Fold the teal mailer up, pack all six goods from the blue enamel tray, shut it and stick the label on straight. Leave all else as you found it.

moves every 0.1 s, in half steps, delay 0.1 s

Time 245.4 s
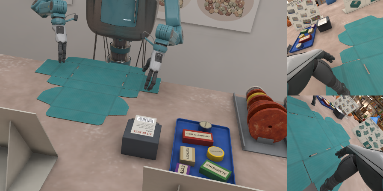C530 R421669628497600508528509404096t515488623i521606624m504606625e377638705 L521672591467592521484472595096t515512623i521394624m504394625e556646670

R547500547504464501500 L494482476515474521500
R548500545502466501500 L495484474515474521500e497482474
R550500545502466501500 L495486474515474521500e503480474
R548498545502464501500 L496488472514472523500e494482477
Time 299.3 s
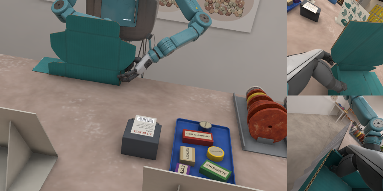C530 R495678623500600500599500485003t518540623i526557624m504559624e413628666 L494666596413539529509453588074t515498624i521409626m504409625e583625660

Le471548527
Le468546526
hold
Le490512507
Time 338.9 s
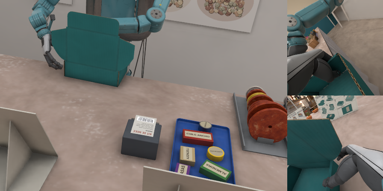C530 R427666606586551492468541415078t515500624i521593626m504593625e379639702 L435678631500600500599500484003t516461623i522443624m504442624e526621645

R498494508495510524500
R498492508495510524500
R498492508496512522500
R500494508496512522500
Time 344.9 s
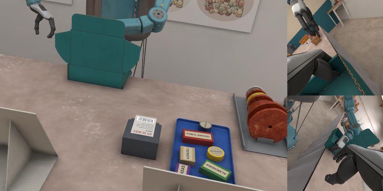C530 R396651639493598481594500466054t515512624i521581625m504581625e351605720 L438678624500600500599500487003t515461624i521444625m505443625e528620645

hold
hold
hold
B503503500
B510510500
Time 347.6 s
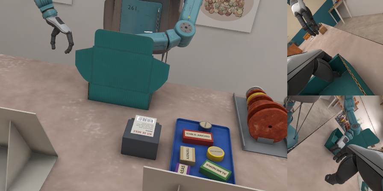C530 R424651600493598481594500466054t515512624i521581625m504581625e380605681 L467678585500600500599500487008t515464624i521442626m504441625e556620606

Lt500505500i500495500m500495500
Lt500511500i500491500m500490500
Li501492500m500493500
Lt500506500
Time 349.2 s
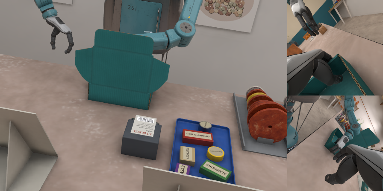C530 R424651600493598481594500466054t515512624i521581625m504581625e380605681 L467678585500600500599500487028t515475624i521432625m504432625e556620606

L502420499t500502500i500498500m500497500
L517402499t500507500i500492500m500492500
L536408498t500513500i500487500m500487500
L564434493t500516500i500484500m500484500
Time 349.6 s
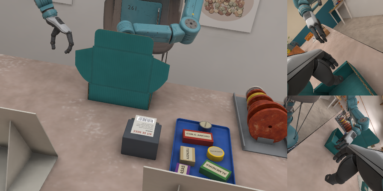C530 R424651600493598481594500466054t515512624i521581625m504581625e380605681 L469661585500600499599500487038t515479624i521426626m504427625e560615602

L586460489t500518500i500483500m500483500e584484489
L599482487m500488500e592490497
L602496483
L604502484
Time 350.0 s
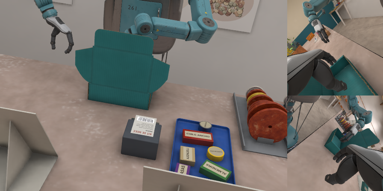C530 R424650600493598481594500466054t515512624i521581625m504581625e380605681 L488654583499600499599500487075t515498624i521408626m504408625e577611600

L604502484
L604500486496500501500
L603500488487500503500
L603502488482500503500
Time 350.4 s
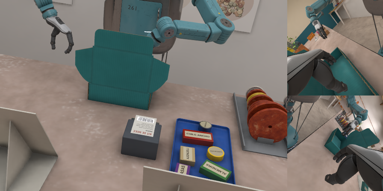C530 R424651599493598481594500466054t515512624i521581625m504581625e380605681 L510654580498600496599501487078t515500624i521407626m504407625e596611604

L603502488479498502500e595482548
L602502483479498502500
L602504477478500504500
L599508468478500504500
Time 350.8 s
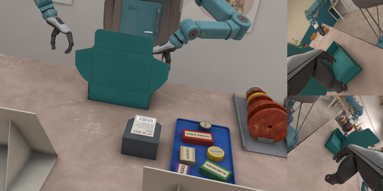C530 R424651600493598481594500466054t515512624i521581625m504581625e380605681 L533654576496598481599502488078t515500624i521407626m504407625e617608615

L594510460476498504500
L594512456476498504500
L592514455479498502500
L592514453479498502500
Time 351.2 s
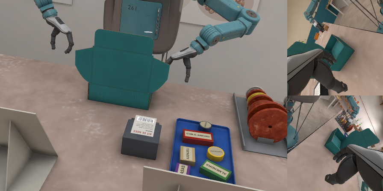C530 R424651600493598481594500466054t515512624i521581625m504581625e380605681 L553656567493593464599503488078t515500624i521407626m504407625e629605627

L591514451476498504500
L584518445476498504500
L572524435476500504500
L551530423476500504500e484524489
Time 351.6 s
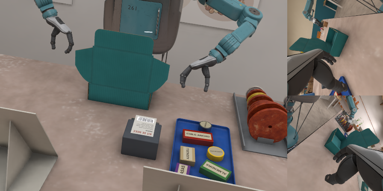C530 R424650600493598481594500466054t515512624i521581625m504581625e380605681 L572659555491585449599504489078t515500624i521407626m504407625e634604634

L531534413474498503500e468536472
L515536409474498503500
L508540407476498504500
L505538408483498501500
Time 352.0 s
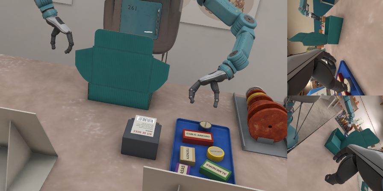C530 R424651600493598481594500466054t515512624i521581625m504581625e380605681 L578666536489574434599505489078t515500624i521407626m504407625e628611629

L502536411490498499500
L499524437494500498500
L497510474
L499500496498500499500
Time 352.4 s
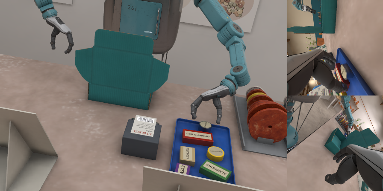C530 R424651599493598481594500466054t515512624i521581625m504581625e380605681 L579672520489570429599505489078t515500624i521407626m504407625e612619617

hold
hold
hold
hold
hold
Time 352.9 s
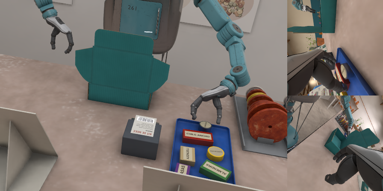C530 R424651600493598481594500466054t515512624i521581625m504581625e380605681 L579672520489569429599505489078t515500624i521407626m504407625e611619617

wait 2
L499518502
L501536504
L501544504
L501540502
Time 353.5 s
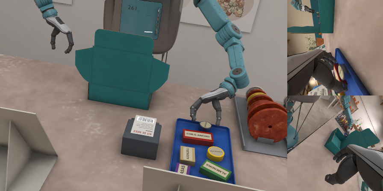C530 R424651600493598481594500466054t515512624i521581625m504581625e380605681 L579676521489569429599505489078t515500624i521407626m504407625e609621617

L501524511
L503508526502500499500
L509502548511500497500e555494541
L512502568519500497500e569482544
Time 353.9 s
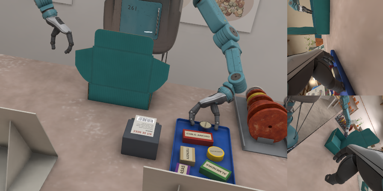C530 R424651599493598481594500466054t515512624i521581625m504581625e380605681 L580681523489570429599505489078t514500624i520407626m504407625e609623618

L513502580524500496500t503500500e569474544
L512500582524500496500
L513500580526500497500t504501500
L513500580526502497500
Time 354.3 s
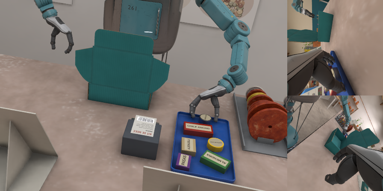C530 R424651600493598481594500466054t515512624i521581625m504581625e380605681 L582681541492581442600504491077t514499624i520407626m504407625e625617630

L513500579524502496500i502500499
L513500579524500496500
L514500577526500497500i502499500
L512502576526502497500
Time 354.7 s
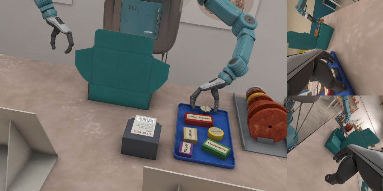C530 R424651600493598481594500466054t515512624i521581625m504581625e380605681 L585681556494589455600503491078t515500624i521407625m504407625e631612635

L511502578526502497500
L511502578526500497500e523466521
L513502579524500496500
L514502577524500496500i501501500
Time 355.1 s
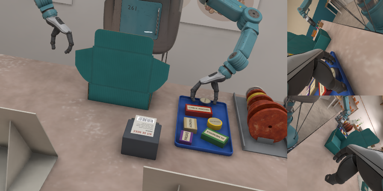C530 R424651600493598481594500466054t515512624i521581625m504581625e380605681 L587681573496596472600502491078t515500624i521406625m504407625e637605640

L512502576526502495500
L510502574524502496500
L510502561515500498500t502500501
L508500544
